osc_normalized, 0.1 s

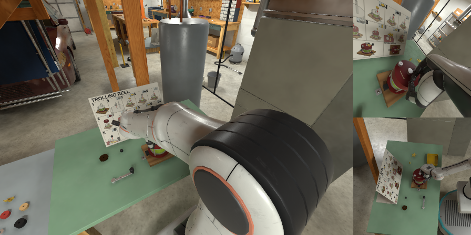R 494 -98 137, 3 -4 -100, 50 -86 5, 1, tips 24 49 155, 26 82 157, 9 62 98, -14 58 87, -30 57 78. Base. Camera 11 109 722, 64 -43 -63, -56 -83 0

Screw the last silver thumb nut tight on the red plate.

[0.000, 0.000, 0.000, -0.010, 0.000, -0.294, 1.00, 0.002, 0.010, 0.000, 0.000, -0.015, -0.004, 0.000, 0.006, -0.012, -0.006, 0.004, -0.012, -0.002, 0.002, -0.011, 0.000, 0.000, 0.000]
